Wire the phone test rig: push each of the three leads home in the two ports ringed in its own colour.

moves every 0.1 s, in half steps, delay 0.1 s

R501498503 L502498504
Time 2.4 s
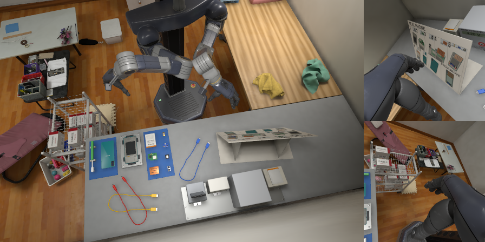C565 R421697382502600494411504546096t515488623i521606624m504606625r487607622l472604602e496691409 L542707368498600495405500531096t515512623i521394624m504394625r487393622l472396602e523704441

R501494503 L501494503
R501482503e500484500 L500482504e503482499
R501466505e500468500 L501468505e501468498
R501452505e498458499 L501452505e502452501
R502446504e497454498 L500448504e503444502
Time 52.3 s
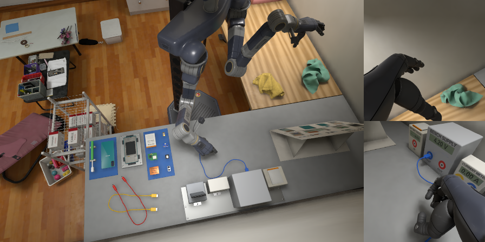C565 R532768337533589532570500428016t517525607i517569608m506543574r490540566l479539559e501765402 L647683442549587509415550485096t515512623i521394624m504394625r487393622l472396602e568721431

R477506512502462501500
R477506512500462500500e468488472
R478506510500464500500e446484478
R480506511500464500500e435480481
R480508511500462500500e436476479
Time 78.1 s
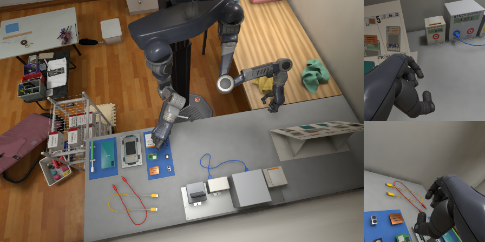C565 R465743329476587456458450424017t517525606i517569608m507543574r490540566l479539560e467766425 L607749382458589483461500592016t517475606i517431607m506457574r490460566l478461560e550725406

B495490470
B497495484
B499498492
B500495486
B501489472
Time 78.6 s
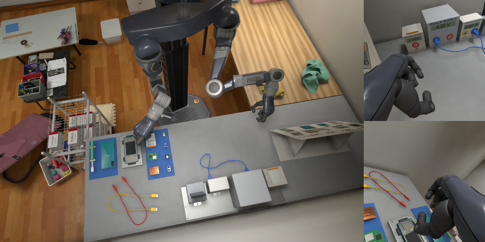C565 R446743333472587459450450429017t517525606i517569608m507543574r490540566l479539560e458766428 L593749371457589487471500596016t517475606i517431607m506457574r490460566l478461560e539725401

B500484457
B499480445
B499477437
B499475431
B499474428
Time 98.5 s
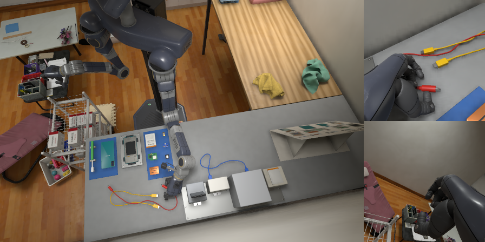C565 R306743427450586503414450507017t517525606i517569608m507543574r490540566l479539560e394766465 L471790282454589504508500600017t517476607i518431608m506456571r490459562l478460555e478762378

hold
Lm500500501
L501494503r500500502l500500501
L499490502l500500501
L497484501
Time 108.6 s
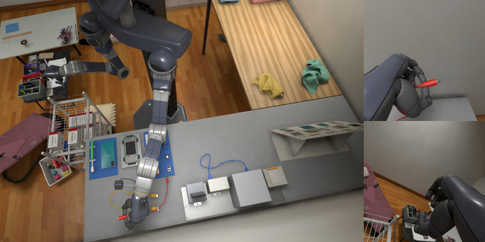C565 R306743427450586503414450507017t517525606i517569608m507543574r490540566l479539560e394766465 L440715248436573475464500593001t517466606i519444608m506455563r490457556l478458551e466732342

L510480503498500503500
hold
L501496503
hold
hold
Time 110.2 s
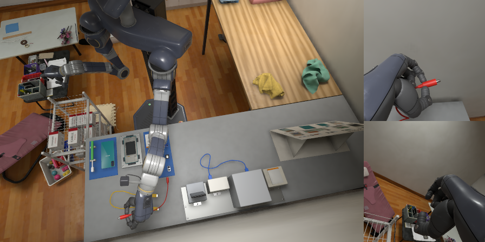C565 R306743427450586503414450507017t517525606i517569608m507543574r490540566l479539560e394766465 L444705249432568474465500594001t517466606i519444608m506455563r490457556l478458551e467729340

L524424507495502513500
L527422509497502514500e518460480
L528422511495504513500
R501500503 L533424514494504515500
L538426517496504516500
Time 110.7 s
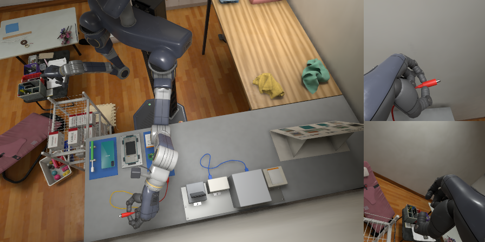C565 R306743427450586503414450507017t517525606i517569608m507543574r490540566l479539560e395766465 L451684251423558474468500595001t517466606i519444608m506455563r490457556l478458551e471719334

L542430519496504516500
L544434520494502515500
L539442520495502513500
L533452519496502511500
L523464513497502510500t502492496
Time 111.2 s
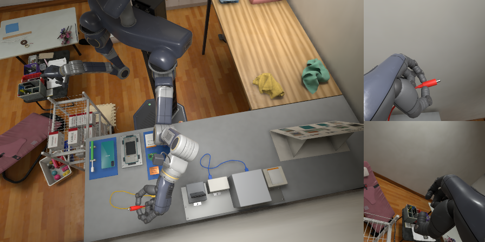C565 R306743427450586503414450507017t517525606i517569608m507543574r490540566l479539560e395766465 L462667255415546474470500596001t517466606i519444608m506455563r490457556l478458551e476709331

L514478508
L506490506
hold
hold
hold
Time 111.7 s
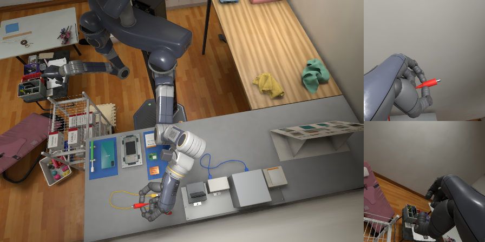C565 R306743427450586503414450507017t517525606i517569608m507543574r490540566l479539560e395766465 L465663256414543474471500596001t518466606i519444608m506455563r490457556l478458551e477706331

hold
hold
hold
hold
hold
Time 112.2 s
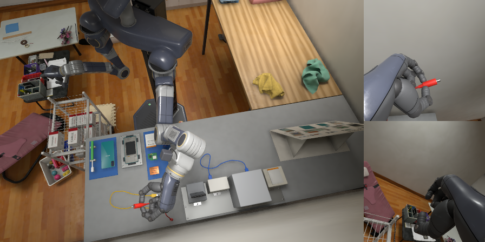C565 R306743427450586503414450507017t517525606i517569608m507543574r490540566l479539560e395766465 L465663256414543474471500596001t518466606i519444608m506455563r490457556l478458551e477706331

hold
hold
L500496504
L505496515499500502500
L511494529498498503500
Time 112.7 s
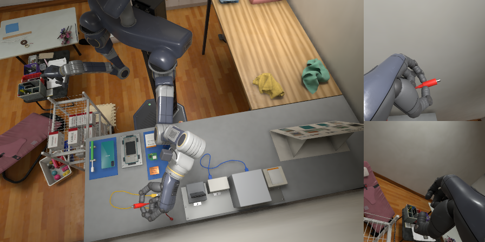C565 R306743427450586503414450507017t517525606i517569608m507543574r490540566l479539560e395766465 L465663256413543474471500596001t518466606i519444608m506455563r490457556l478458551e477706331

L522492550499494506500
L529492570499492506500
L537490584498492508500t502491496
L541488590498492508500t502489495i501510495
L544490592496492507500t502488494i502511493
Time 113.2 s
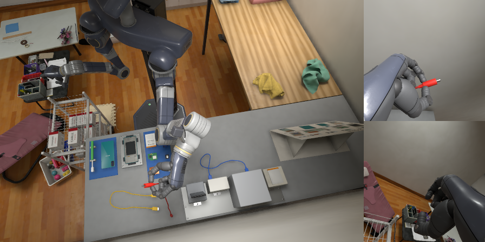C565 R306743427450586503414450507017t517525606i517569608m507543574r490540566l479539560e395766465 L472661273413537467465500594001t518466606i519444608m506455563r490457556l478458551e478711332

L547496591496492507500t502486493i502513492e534518508
L555500589499490506500t502485492i503514491e563526515
L561504586500490504500t502483490i503515490e584526523
L564504585498490503500t502484491e596526534
L565508583498488503500e604530548
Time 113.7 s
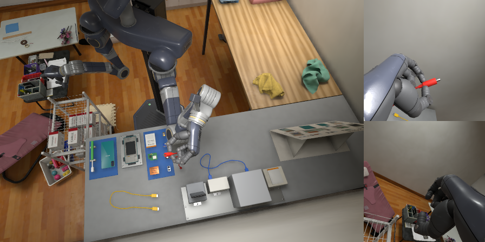C565 R306743427450586503414450507017t517525606i517569608m507543574r490540566l479539560e394766465 L487660295415531457455500589001t518465606i519444608m506455563r490457556l478458551e491717335

L567514580498486503500e601532560
L569520577499482502500e592534569
L573530570502476501500e581538579
L577540563503472499500e573546590
L579546559502470497500t501486492i502514491e560550601
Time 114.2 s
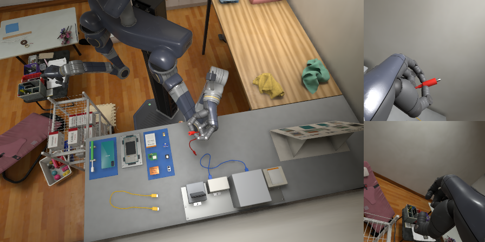C565 R307743427450586503414450507017t517525606i517569608m507543574r490540566l479539560e395766465 L506667315424529442439499579001t519465606i519444608m506455563r490457556l478458551e516726352

L578546556503466495500t501490495i501510494m500500499e540546595
L578546556505466496500t501493497i501508496e518542573
L578548556504466498500
L577552551505468496500
L575554546507470495500t501491496i501508495m500500501e483536534
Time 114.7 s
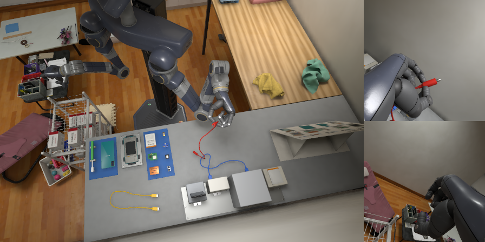C565 R307743427450586503414450507017t517525606i517569608m507543574r490540566l479539560e394766465 L529680329447533422417499556001t518466606i519444608m506455562r490457556l478458551e525739374

L573562537512474495500t501492496
L571568529516476496500t501491496
L570572522520480493500t501490495i502510495
L571574517523482492500t501488494i502511494e475524511
L569576516522482494500t502486493i503513492e471520495
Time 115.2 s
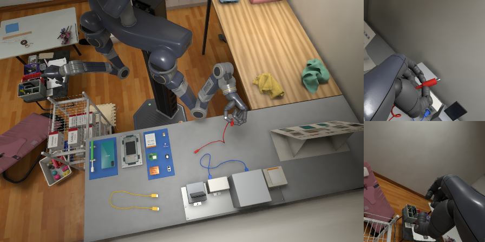C565 R307743427450586503414450507017t517525606i517569608m507543574r490540566l479539560e394766465 L550699337467547418407498536001t518466606i519444608m506455563r490457556l478458551e519748384

L567578515522482494500t502485492i503514491e468518491
L567578515522482494500t502484491i504515490e469516489
L567576515523480492500e473514494
L569576516523480492500e474512492
L570576515522482494500e479512497
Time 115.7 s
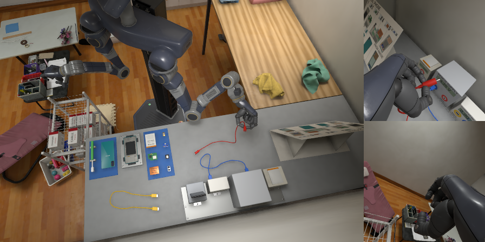C565 R307743427450586503414450507017t517525606i517569608m507543574r490540566l479539560e394766465 L570721341484565426402498519001t518465606i519444608m506455563r490457556l478458551e511753382

L567576508522482494500e480512502
L565576503522482494500e479508493
L562578489521482496500e482504487
L559580474518484497500
L556580463517484498500
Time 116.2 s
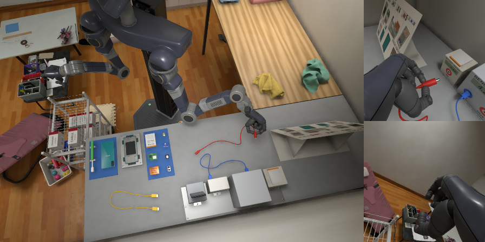C565 R307743427450586503414450507017t517525606i517569608m507543574r490540566l479539560e394766465 L588744341497579439400499504001t518465606i519444608m506455563r490457556l478458551e506755380

L554578457517484498500
L552578454517484498500
L548576452514486499500
L541568449510488499500
L533558447507490500500
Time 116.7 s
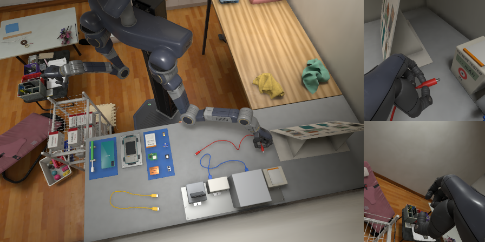C565 R307743427450586503414450507017t517525606i517569608m507543574r490540566l479539560e394766465 L603767330504588453400499491001t518465606i519444608m506455563r490457556l478458551e506754377

L524548447503492499500
L516536452498492499500
L508524466
L505512480
L502504492498498499500t501488494i503512493
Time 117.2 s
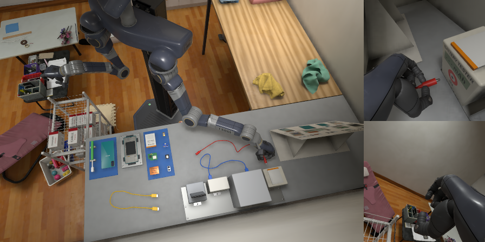C565 R307743427450586503414450507017t517525606i517569608m507543574r490540566l479539560e394766465 L608779318506589455401499485001t518465606i519444608m506455563r490457556l478458551e509750372

L501498498t500493496i502508495m500500499r500499499
hold
hold
hold
hold
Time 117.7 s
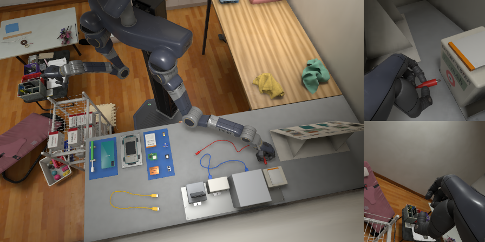C565 R307743427450586503414450507017t517525606i517569608m507543574r490540566l479539560e394766465 L608779317507589455401500485001t518466606i519444608m507455562r490457555l478458551e509749371

hold
L494498499500492500500
L490498494503484499500
L494498487503488499500
L501498482
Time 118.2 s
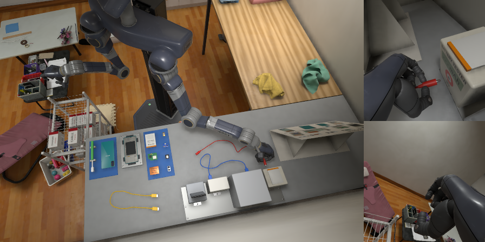C565 R307743427450586503414450507017t517525606i517569608m507543574r490540566l479539560e394766465 L607779316510589456402500478001t518466606i519444608m507455562r490457555l478458551e508750370

L502498485
L502498489
L501496494
L500498496
L499500497
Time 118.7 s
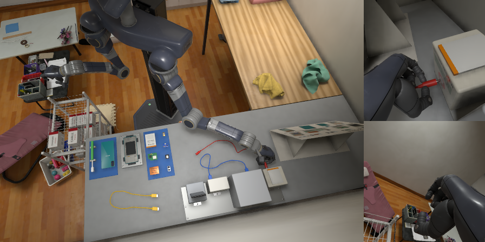C565 R307743427450586503414450507017t517525606i517569608m507543574r490540566l479539560e394766465 L608779312511589456403500477001t518466606i520444608m507455562r490457555l478458551e509748368

L499498497
L500496496
L500498496
L500498496t501491496i501510495m500500501
Lt502489495i502511494
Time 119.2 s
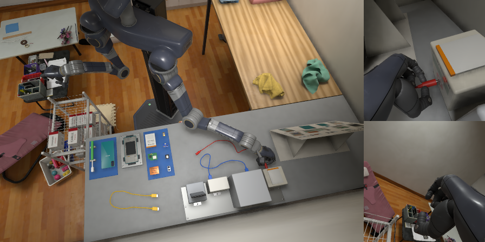C565 R307743427450586503414450507017t517525606i517569608m507543574r490540566l479539560e394766465 L608779312511589456403500477001t517466606i519444608m507455562r490457555l478458551e509747368

Lt502488494i502512493
Lt502486493i500514491
L497498498500500500500t503484491i497516489
Lt504486493i502515491
Lt504484492i502516490
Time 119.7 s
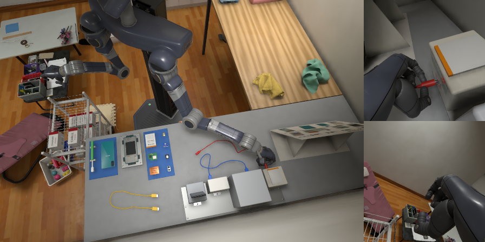C565 R307743427450586503414450507017t517525606i517569608m507543574r490540566l479539560e394766465 L608779311511589456403500477001t516465606i519444608m506455563r490457555l478458551e510747367

Lt503488494i502513492
Lt503492496i502509495m500500499
hold
Lt502490495i500511493
Lt503489495m500500501
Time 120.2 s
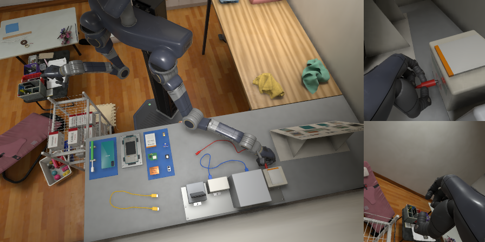C565 R307743427450586503414450507017t517525606i517569608m507543574r490540566l479539560e394766465 L608779311511589456403500477001t516465606i520444609m507455562r490457555l478458551e510747367

L499498497t503487494i502513492m500500501
L501500494t503488494
L501498491t504486493i503514491
L500498488t504483491i502517489
L497498485t505481489i503519487
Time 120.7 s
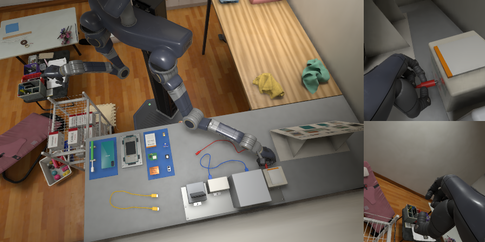C565 R307743427450586503414450507017t517525606i517569608m507543574r490540566l479539560e394766465 L608779310511589456403500477001t515465606i519444608m506455563r490457555l478458551e510746367

L497498485t506479487i504520485
L497498485t507477485i506522483
L498498483t507476484i506523482
L498498480
hold
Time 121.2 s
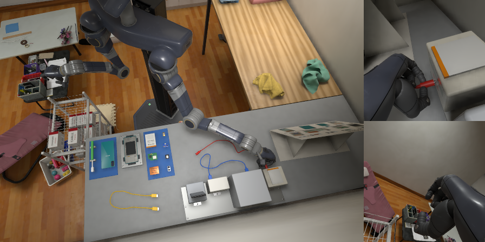C565 R307743427450586503414450507017t517525606i517569608m507543574r490540566l479539560e394766465 L608779309511589456403500476000t514465606i518444608m507455563r490457555l478458551e510746366

L498498487
hold
L498498492
L498498496
L497498501
L498498503
hold
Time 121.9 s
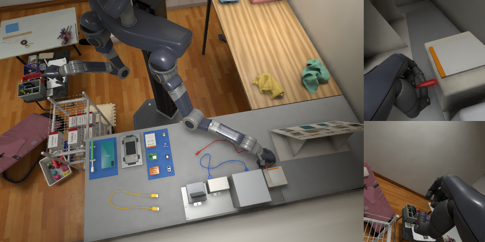C565 R307743427450586503414450507017t517525606i517569608m507543574r490540566l479539560e394766465 L608779309511589456403500477000t515464606i518444608m507455563r490457555l478458551e510746366

hold
L496498502t504485492i503515491
L497498505t501497499i501503499
Lt500501500i500499500
L499500506t499503500i499498499
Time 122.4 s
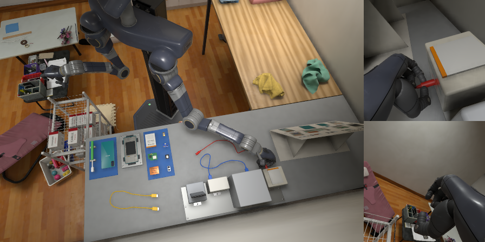C565 R307743427450586503414450507017t517525606i517569608m507543574r490540566l479539560e394766465 L608779309511589456403500477001t516465606i519443609m507455563r490457555l478458551e510746366

L497498517t499504501i499497499
L495498529t500505501i499495499m500501502r500501501l500501501
L494496527497500501500t501503500i499495499m500501505r500503503
L497498517t502500500i500497500m500500506r500501505l501502505
L499498509m500500506r500503505l501501504
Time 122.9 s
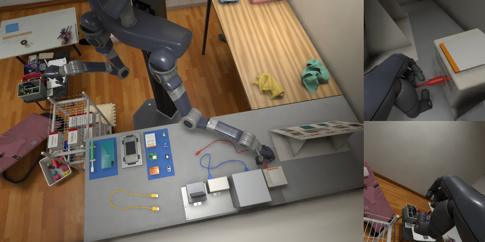C565 R306743427450586503414450507017t517525606i517569608m507543574r490540566l479539560e394766465 L607779314510589456403500477009t515470607i518437608m507456566r490459557l478459552e508748368

Lm500500506r500501506l501502504
Lt501500500m500501505l500501505
Lr500499503
Lr500500502
Lr500500502
